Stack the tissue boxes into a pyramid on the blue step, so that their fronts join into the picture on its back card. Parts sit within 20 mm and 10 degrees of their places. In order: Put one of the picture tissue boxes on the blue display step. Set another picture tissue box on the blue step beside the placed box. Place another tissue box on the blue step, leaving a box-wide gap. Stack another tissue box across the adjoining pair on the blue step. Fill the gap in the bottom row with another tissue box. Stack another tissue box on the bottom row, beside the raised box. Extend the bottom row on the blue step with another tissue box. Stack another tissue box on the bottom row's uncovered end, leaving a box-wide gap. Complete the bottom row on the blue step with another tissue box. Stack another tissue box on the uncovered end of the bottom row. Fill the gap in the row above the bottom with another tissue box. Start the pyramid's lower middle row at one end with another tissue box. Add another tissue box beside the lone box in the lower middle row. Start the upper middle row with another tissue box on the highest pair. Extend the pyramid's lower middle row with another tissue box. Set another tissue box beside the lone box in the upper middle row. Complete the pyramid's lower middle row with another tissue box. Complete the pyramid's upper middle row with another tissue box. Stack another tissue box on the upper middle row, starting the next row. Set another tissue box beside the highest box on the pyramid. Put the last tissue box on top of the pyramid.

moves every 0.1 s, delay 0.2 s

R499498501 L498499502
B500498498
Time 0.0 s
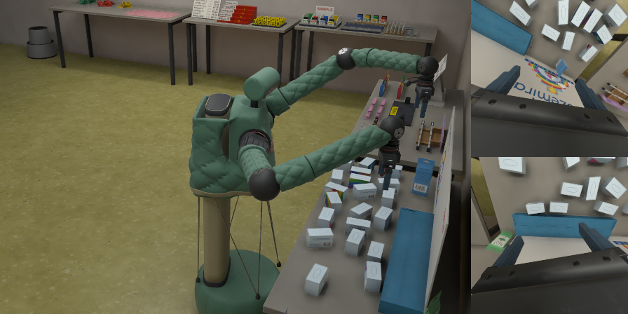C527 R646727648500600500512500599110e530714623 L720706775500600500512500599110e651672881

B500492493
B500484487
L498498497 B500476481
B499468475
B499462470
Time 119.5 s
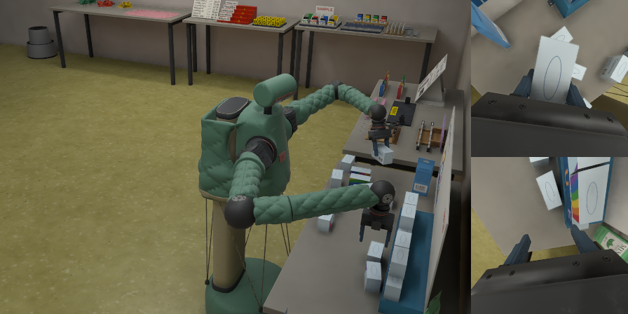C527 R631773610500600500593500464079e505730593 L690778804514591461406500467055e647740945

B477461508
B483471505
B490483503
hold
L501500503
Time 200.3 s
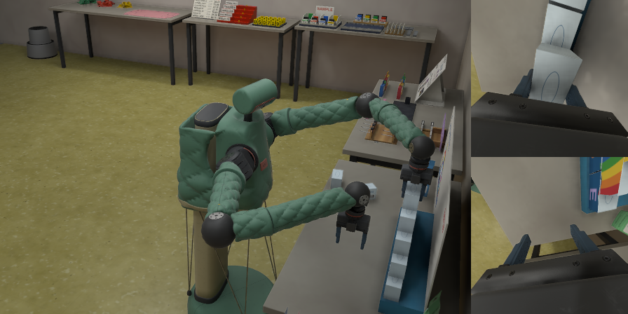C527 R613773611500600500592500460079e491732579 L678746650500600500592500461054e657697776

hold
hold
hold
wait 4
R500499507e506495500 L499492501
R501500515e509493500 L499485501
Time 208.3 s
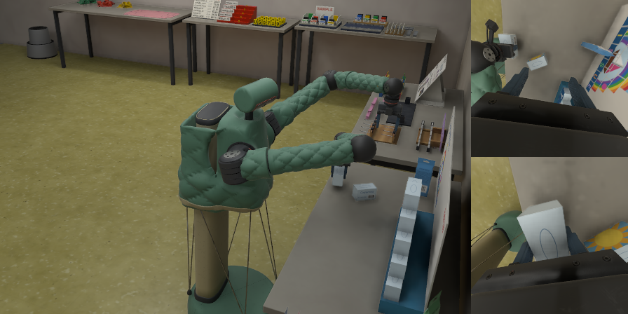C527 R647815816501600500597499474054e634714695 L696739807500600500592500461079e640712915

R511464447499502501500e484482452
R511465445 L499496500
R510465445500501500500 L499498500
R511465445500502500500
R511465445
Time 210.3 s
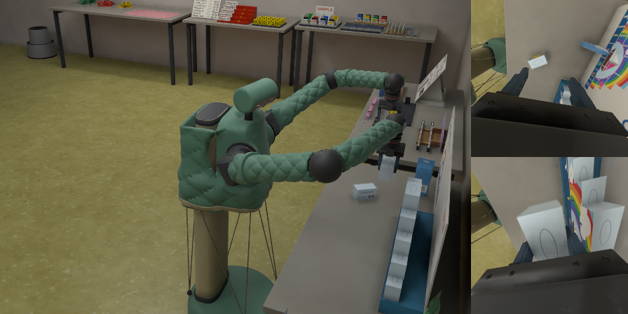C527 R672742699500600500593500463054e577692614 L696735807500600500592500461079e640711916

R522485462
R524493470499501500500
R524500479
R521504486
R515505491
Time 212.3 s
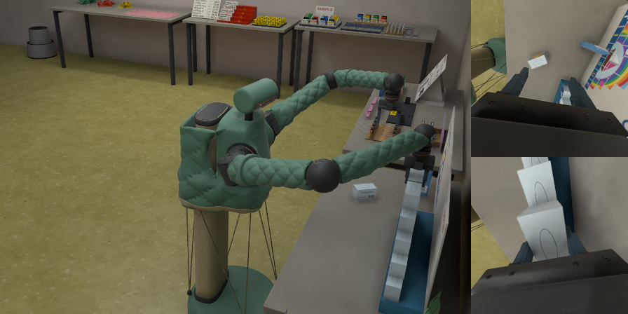C527 R689746675500600500592500461055e578699612 L696735807500600500592500461079e639711916

hold
hold
R499499499500500500525
R499499499
hold
hold
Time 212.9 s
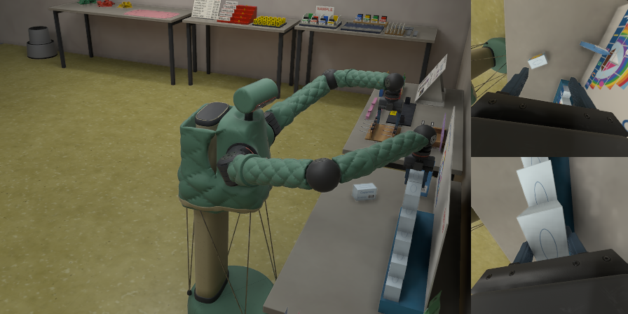C527 R689746675500600499592500461067e578699612 L696735807500600500592500461079e639711916

hold
hold
R498493499 L496504498500502500500
R498486499 L494511496500505500500e504502497
R498476499 L492521494500509500500
R496468498 L489531492500513500500
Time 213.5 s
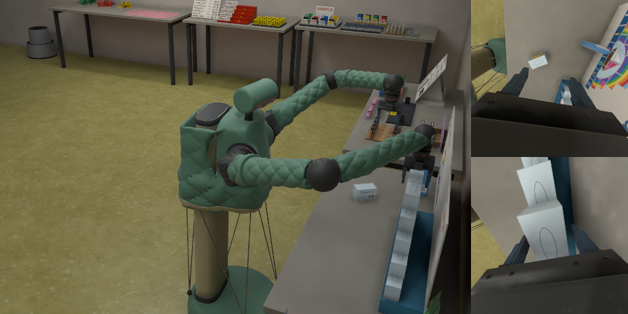C527 R689744675500600499592500461079e578698612 L695738806500600500591500458079e639712916

R489463495 L486544489500517500500
R481462490 L484553487500521500500e508519498
R471469483e481492491 L481558486500523500500e508519497
R462478478e473496484 L480559485500524500500e509520496
R453490473e466504477 L480560485500524500500e511521494
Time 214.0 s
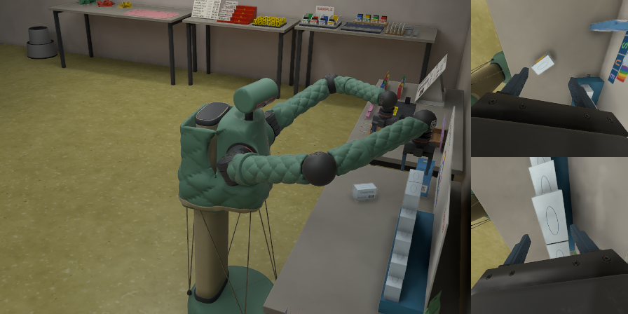C527 R682727671500600499592500461079e571692611 L689762801500600500572500431079e641720917

R449502471e462512473 L482559485500524500500e512521492
R448512470e459518472 L483558486500523500500e513520492
R448517470e458521472 L483555487500522500500e513519490
R448523470e456525473 L484549489500520500500e513518491
R449527471e456527475 L487539491500516500500e511515490
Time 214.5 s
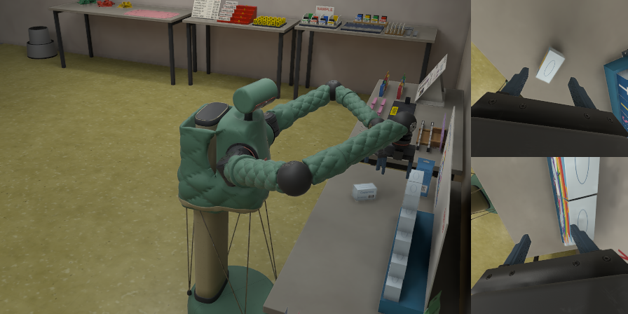C527 R656729657501600499592499461079e547697596 L679794793500600501536501407079e646730915

R451529473e457528478 L491527493499511500500e509511491
R454527475e459528481 L494517495499507500500
R460524479e464525485 L497508498
R469519483e473520490 L498502500
R479512489e483513494
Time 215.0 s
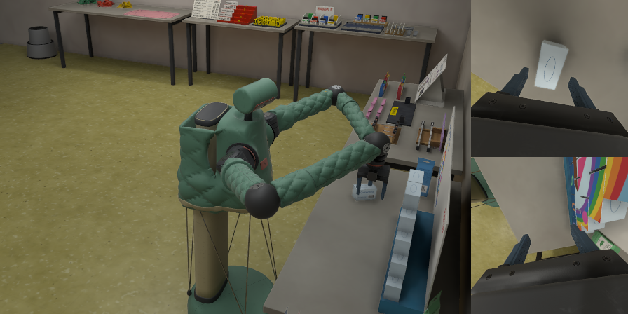C527 R631744643501600500592499461079e521711584 L675808790500600500518500402079e648735912

R486507493
R493502498
hold
hold
hold
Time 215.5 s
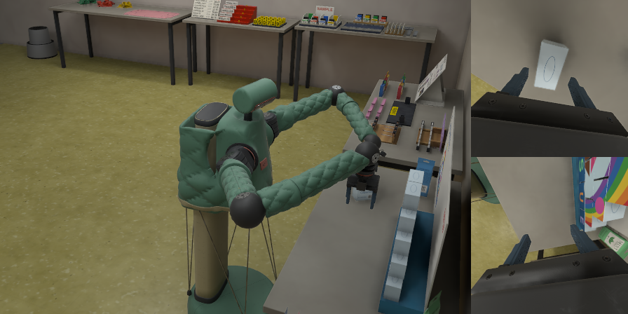C527 R625748639500600500592500461079e514716582 L675808790500600500518500402079e648735912

hold
hold
R499498502 L499499502
hold
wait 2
L500505501
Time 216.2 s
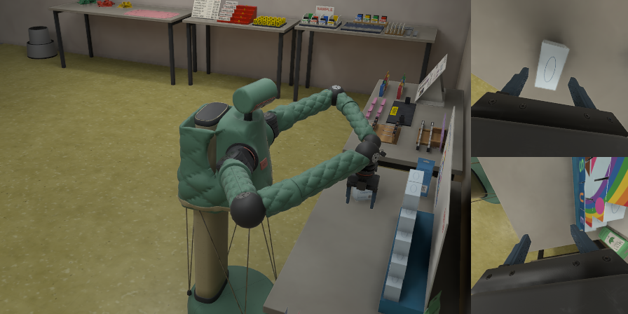C527 R625748640500600499592500461079e515715582 L675808790500600500518500402079e648735913

R499499501 L500513501
L500521501
L500526501500501499500
L499528502
L499525501e506508493
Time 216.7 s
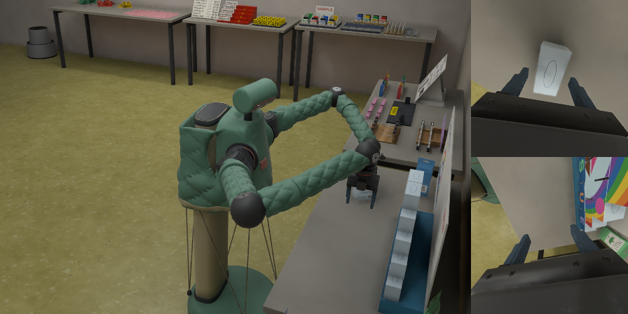C527 R625748640500600500592500461079e515715582 L675817790500600500518500402079e649739912

L499520501
L499512500
L499505501
hold
hold
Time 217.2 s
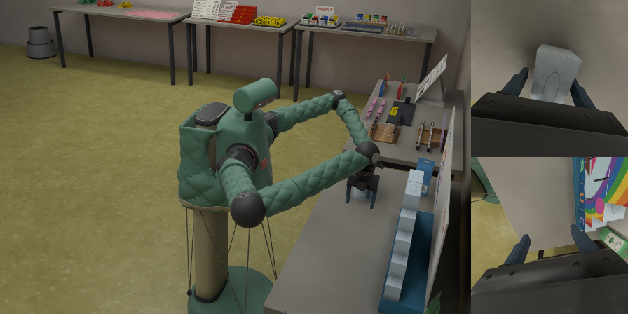C527 R625748640500600500592500461079e515715582 L675826791500600500517500402079e650742911

L499499501500500500474
hold
hold
hold
hold
hold
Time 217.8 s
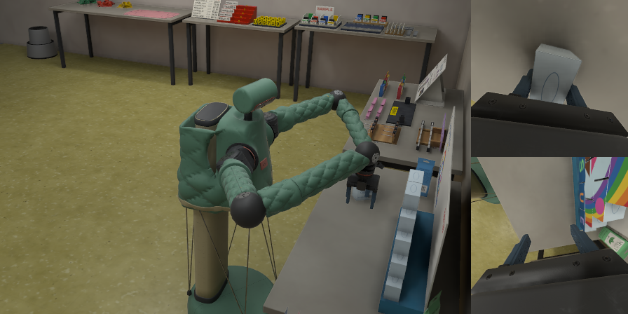C527 R625748640500600500592500461079e515715582 L675826791500600500518500402055e650742911

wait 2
L499495500
L499489500500499500500
L500481496
L500473491500498500500
L501464482500496500500e512485482
L501458475500494500500e515482478
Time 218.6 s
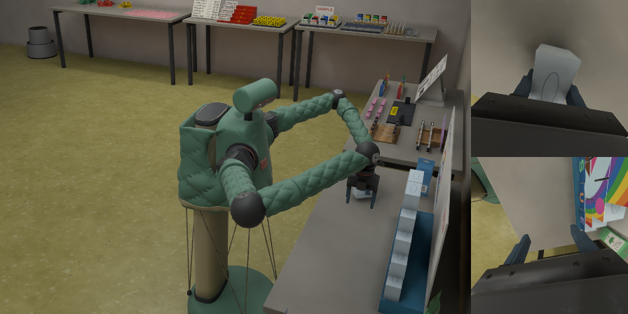C527 R625748640500600499592500461079e515715582 L675819789500600500519500402055e651739910

L501453466500493500500e519477470
L501451461500492500500
L502449457500490500500
R499498501 L502450458500490500500
L502452458500490500500e518474456
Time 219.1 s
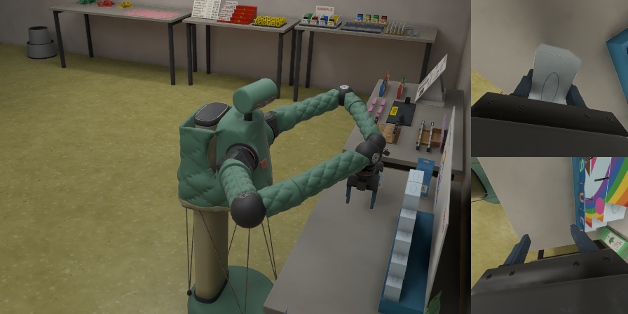C527 R625748640500600500592500461079e515716582 L677793768500600500535500406055e659727895

L502451457500490500500e516471454
L502450457500491500500
L502450457500491500500
L502451457499490499500
L502452458499490499500
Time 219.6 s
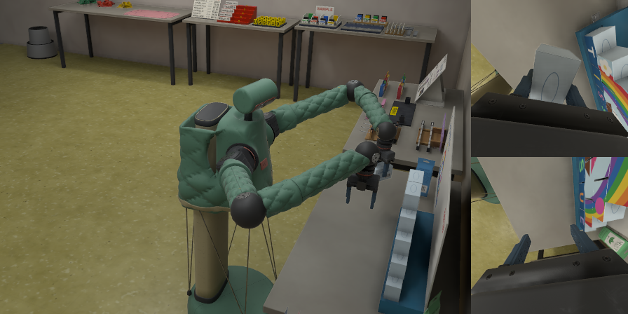C527 R625748640500600500592500461079e515715582 L678770747500600501549501413055e666712873

L502450458500490500500e505474452
L502451459500490500500e502473451
L502449457500490500500e500473449
L502452458500491500500e499477450
L502451456499490500500
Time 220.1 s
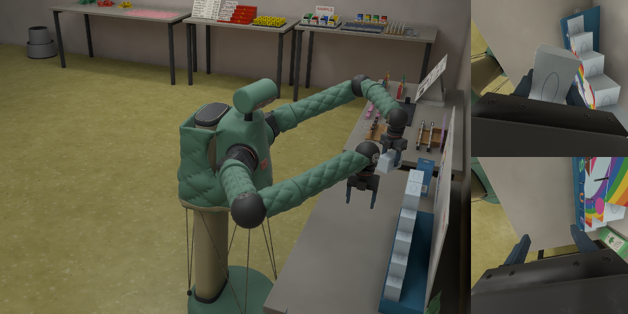C527 R625748639500600500592500461079e515715582 L679745724500600501564501423055e667697850

L502455458499490499500
L502460458500490499500
L502467458500490500500
L502478457499490500500
L502487457499491499500
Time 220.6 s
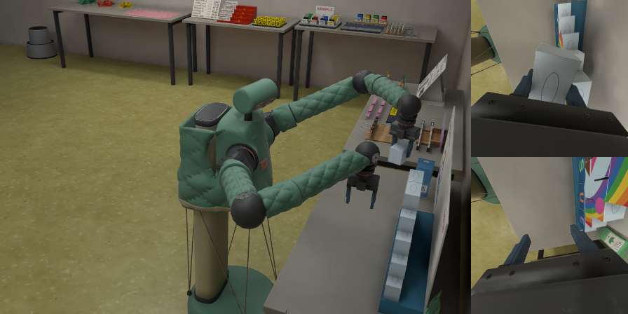C527 R625748640500600499592500461079e515715582 L680723700500600501577501436055e663685825

L502495458500491499500
L502499459500490500500
L501502460500490500500
L502502461499491499500
L501501467499493499500
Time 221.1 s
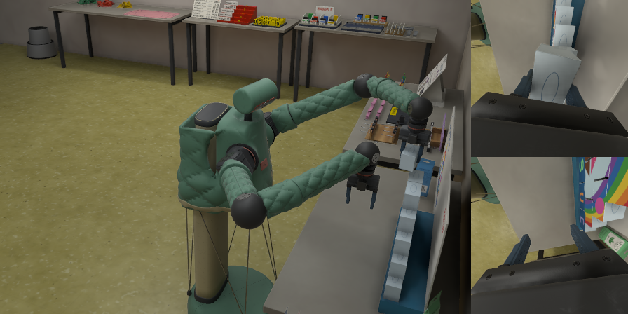C527 R625748640500600500592500461079e515715582 L681720677499600501587501451055e659683800

L501500474499494499500
L500499483500495500500
L500499490500497500500
hold
hold
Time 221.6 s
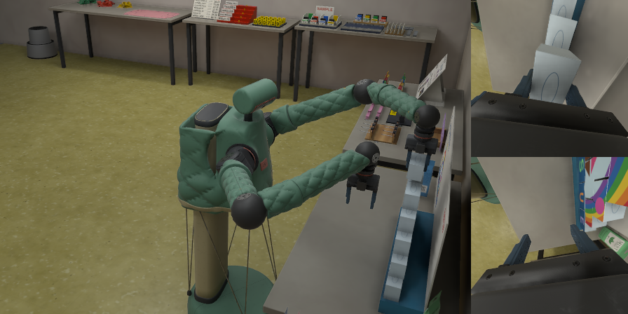C527 R625748640500600500592500461079e515715583 L682721663500600501592501460055e655684787

hold
hold
L499498501
hold
L500501501
L501505501499500499500
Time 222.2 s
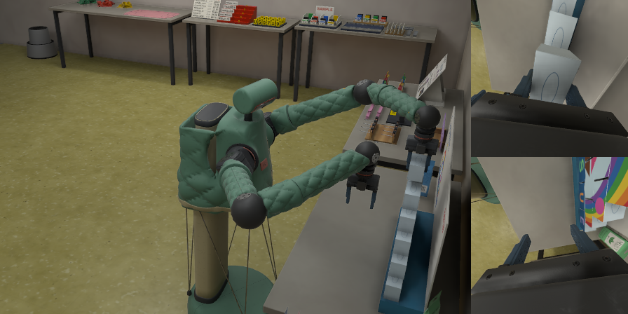C527 R625748640500600500592500461079e515715582 L682721663500600501592501461055e655684786

L502511501
L501514501
L500514501
L499510502
L499506502
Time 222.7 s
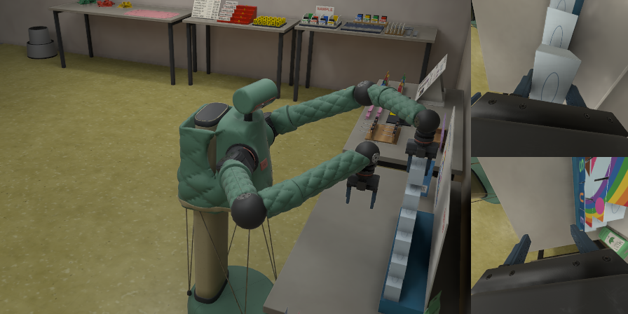C527 R625748640500600500592500461079e515715582 L683727662501600500592500461055e657687787

hold
hold
hold
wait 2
L499499502
hold
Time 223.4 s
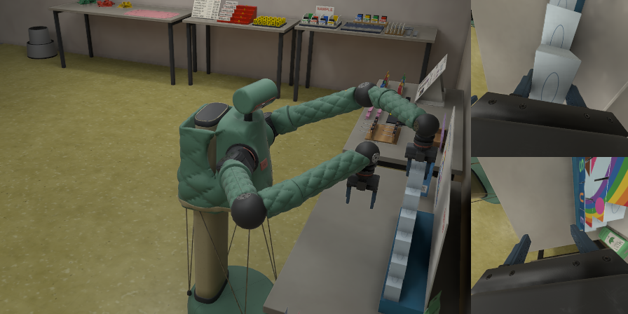C527 R625748640500600500592500461079e515715582 L683729662500600500592500461055e657688787

hold
L500499502500500500525
hold
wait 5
L499493502500500500520
L499485502
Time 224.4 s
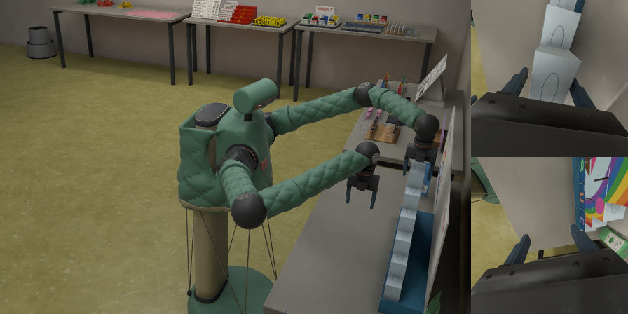C527 R625748640500600500592500461079e515715582 L683730663500600500592500461080e657688787

L498474503
L496466505499500500500
L493459511497500501500
L489458519496500502500
L483464530494500502500
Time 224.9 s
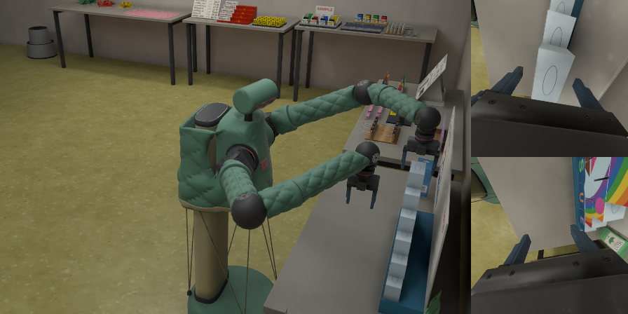C527 R625748639500600500592500461079e515715582 L682718663500600500592500461100e655682788

L477469539492500503500
L472477547491500504500
L468483552490500505500
L465486555489500505500e509506566
L464486556489500506500e506508566
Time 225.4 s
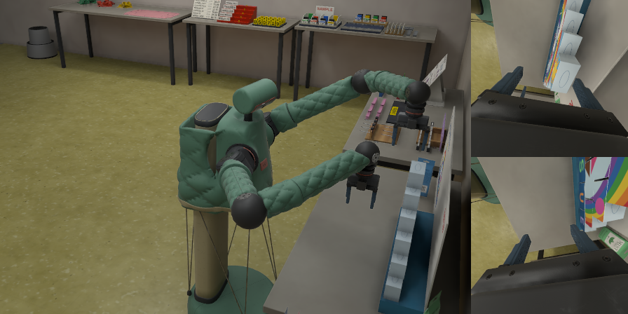C527 R625748640500600500592500461079e515715582 L672703682495599487592499461100e658678816

L465486555489500506500
L465486555489500506500
L467487553489500505500
L468487552490500505500
L472489545491501505500
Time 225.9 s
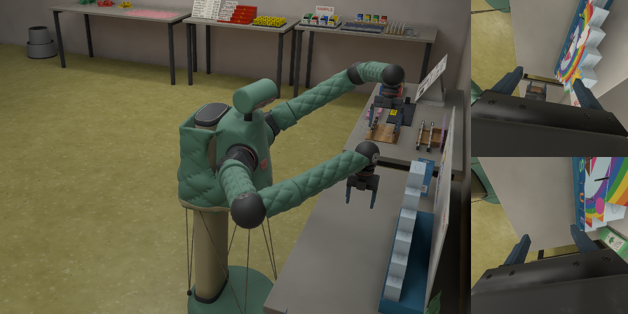C527 R625748640500600500592500461079e515715582 L654696710487593467592499461100e658682853

L476490537493501504500
L484494525495500503500
L489496517497500502500
L495498509
L497498504
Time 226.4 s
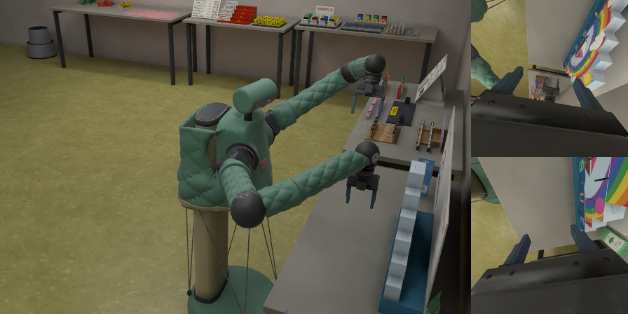C527 R625748640500600500592500461079e515715582 L642691730481587454592500461100e656688873

hold
hold
hold
hold
hold
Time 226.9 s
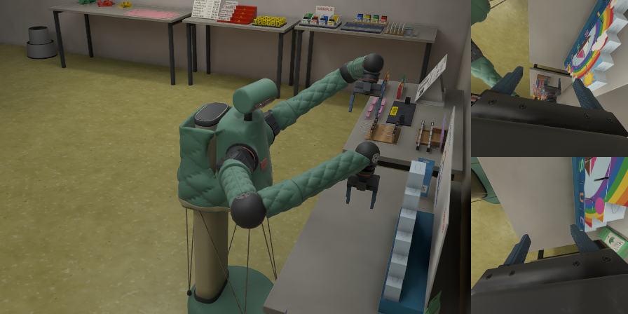C527 R625748640500600500592500461079e515715582 L642691730481587454592500461100e655688874

hold
hold
hold
hold
hold
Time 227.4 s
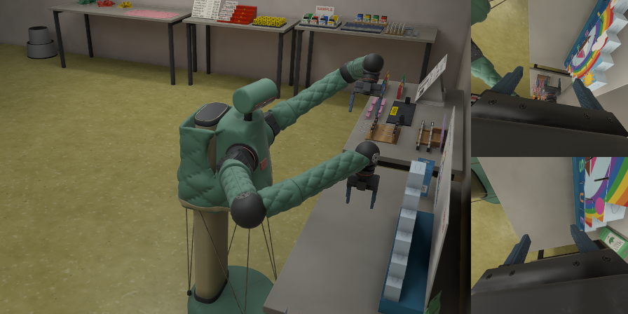C527 R625748640500600500592500461079e515715582 L642691730481587454592500461100e656688874

done
